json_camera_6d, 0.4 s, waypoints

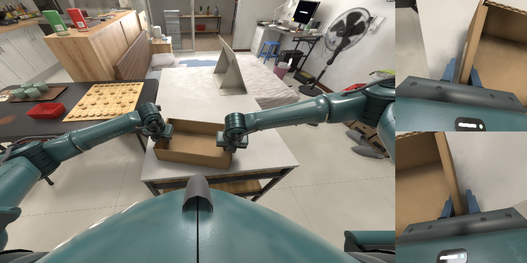R 139 75 578, 12 45 88, 99 5 -16, 25. L -155 39 613, 0 45 89, 99 14 -7, 26. Base. Head 0 48. Camera 506, 0 -67 -74
{"right": {"position": [0.139, 0.075, 0.578], "rotation": [0.120, -0.889, 0.442, 0.985, 0.052, -0.162], "gripper": 0.025}, "left": {"position": [-0.155, 0.039, 0.613], "rotation": [0.161, -0.882, 0.444, 0.987, 0.143, -0.074], "gripper": 0.026}, "base": [0.000, 0.000, 0.000], "head": [0.001, 0.836]}

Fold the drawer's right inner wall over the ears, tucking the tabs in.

{"right": {"position": [0.140, 0.079, 0.586], "rotation": [0.119, -0.899, 0.421, 0.984, 0.051, -0.170], "gripper": 0.025}, "left": {"position": [-0.160, 0.049, 0.630], "rotation": [0.171, -0.896, 0.409, 0.985, 0.168, -0.042], "gripper": 0.026}, "base": [0.000, 0.000, 0.000], "head": [0.000, 0.836]}
